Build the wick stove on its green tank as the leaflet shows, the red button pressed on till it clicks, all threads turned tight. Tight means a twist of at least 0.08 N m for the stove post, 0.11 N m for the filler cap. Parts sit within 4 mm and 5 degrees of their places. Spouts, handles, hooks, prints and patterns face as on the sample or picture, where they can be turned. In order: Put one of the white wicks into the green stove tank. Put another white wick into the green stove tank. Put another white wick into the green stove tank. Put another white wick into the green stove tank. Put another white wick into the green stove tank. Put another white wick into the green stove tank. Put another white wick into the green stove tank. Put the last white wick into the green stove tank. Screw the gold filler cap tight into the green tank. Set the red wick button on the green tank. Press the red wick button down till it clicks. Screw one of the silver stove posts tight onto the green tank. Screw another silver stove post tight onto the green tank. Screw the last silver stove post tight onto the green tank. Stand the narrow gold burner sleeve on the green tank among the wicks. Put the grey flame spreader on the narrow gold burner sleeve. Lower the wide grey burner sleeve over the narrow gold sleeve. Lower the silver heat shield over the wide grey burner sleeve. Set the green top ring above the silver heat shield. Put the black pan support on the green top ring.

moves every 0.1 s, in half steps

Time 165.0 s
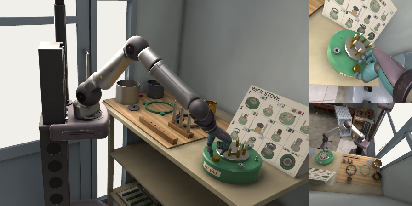C522 R574670545500600501595500530021t512521624i517571626m507543567r491540559l478540554e487576578

Rt504498501i498503500m500500506r500500505l500499502
Rm500500505r500500504l501498503
Rt502501500m500500504l501498503
Rr500500502
Rr500500502
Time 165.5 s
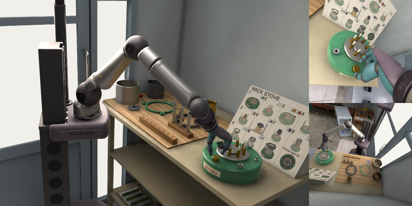C522 R574669545500600501595500530022t515521625i516572626m507543574r491540564l479538558e486576579

R498490502500498500500i499501500l500501501
R497472504500494500500
R491446515500486500500l500501501
R483422533498476500500l500500501e475470526
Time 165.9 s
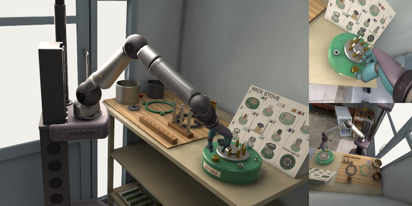C522 R574665546500600501594500533023t515521624i515573626m507543574r491540566l479539559e486575579

R472414560498468500500e465458536
R460420590498464500500e454450546
R450442612500462500500
R444462630500460500500
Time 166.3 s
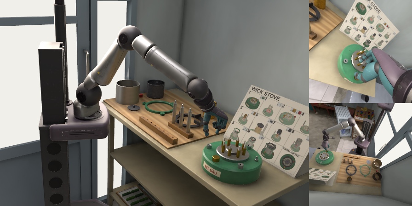C522 R568652560500600500586500552023t515521624i515573626m507543574r491540566l479539559e479568585

R441480637500460500500
R440490639500458500500
R438494639500458500500
R438496639500458498500
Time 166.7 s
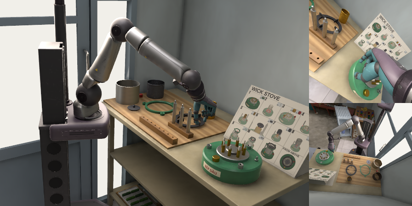C522 R559650582500600499572500570023t515521624i515573626m507543574r491540566l479539559e470561592

R438496639500458498500
R438498639500460498500
R440498639500460500500
R440498639500460500500
